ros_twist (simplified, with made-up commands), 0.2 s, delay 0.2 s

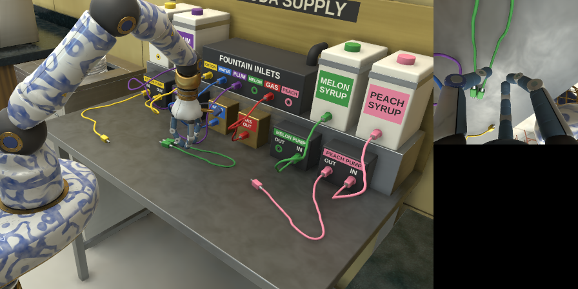R 500 -73 64, -3 0 -100, -100 -6 3, 21, tips 0 -36 147, 8 5 147, -9 5 147. Base. Camera -230 -817 648, 66 57 -49, 67 -74 4

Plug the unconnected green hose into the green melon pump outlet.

twist: {linear: {x: 0.005, y: 0.002, z: -0.002}, angular: {x: 0.00, y: 0.00, z: 0.00}}
gripper: {position: 0.021}
thumb: {thumb_x: 0.000, thumb_y: 0.000, thumb_z: 0.000}
index: {index_x: 0.000, index_y: 0.000, index_z: 0.000}
middle: {middle_x: 0.000, middle_y: 0.000, middle_z: 0.000}
cmd_vel: {linear: {x: 0.000, y: 0.000}, angular: {z: 0.00}}
